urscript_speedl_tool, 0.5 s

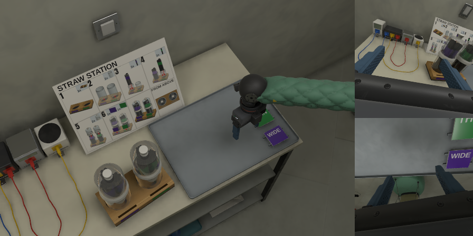R 215 1273 647, 1 98 -17, 80 10 59, 82. L -314 1162 114, -42 12 90, 90 -8 43, 110. Base. Camera 1407, -1 88 48, 100 2 0

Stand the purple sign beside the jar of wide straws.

speedl(in_tool([-0.022, 0.216, 0.103, -0.09, -0.46, 0.22]), a=5) # right
rq_move(64) # right
speedl(in_tool([0.001, 0.001, 0.000, 0.00, 0.00, 0.00]), a=5) # left
rq_move(0) # left
set_base([0.000, 0.000, 0.000])
